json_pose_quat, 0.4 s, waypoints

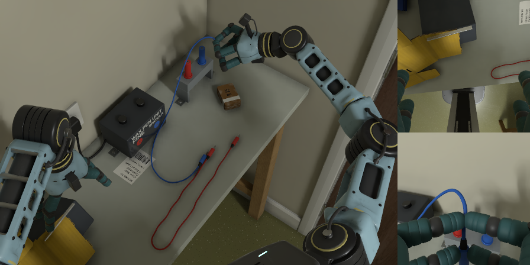R 628 -523 200, 84 38 -38, 41 -91 0, 0, tips 19 -5 109, 19 7 110, -19 11 108, -19 -11 108. L 498 -1 269, 0 0 -100, 0 -100 0, 112, tips 19 66 131, 19 -66 131, -19 -66 131, -19 66 131. Base. Camera 26 138 1093, 41 -41 -82, -71 -70 0
{"right": {"position": [0.628, -0.523, 0.200], "rotation": [0.115, -0.812, -0.175, -0.544], "gripper": 0.000, "thumb": [0.019, -0.005, 0.109], "index": [0.019, 0.007, 0.110], "middle": [-0.019, 0.011, 0.108], "ring": [-0.019, -0.011, 0.108]}, "left": {"position": [0.498, -0.001, 0.269], "rotation": [0.001, -1.000, 0.000, 0.001], "gripper": 0.112, "thumb": [0.019, 0.066, 0.131], "index": [0.019, -0.066, 0.131], "middle": [-0.019, -0.066, 0.131], "ring": [-0.019, 0.066, 0.131]}, "base": [0.000, 0.000, 0.000]}

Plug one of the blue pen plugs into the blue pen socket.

{"right": {"position": [0.674, -0.545, 0.210], "rotation": [0.066, -0.736, -0.079, -0.669], "thumb": [0.019, 0.000, 0.106], "index": [0.019, 0.000, 0.105], "middle": [-0.019, 0.006, 0.105], "ring": [-0.019, -0.006, 0.105]}, "left": {"position": [0.498, 0.000, 0.269]}}
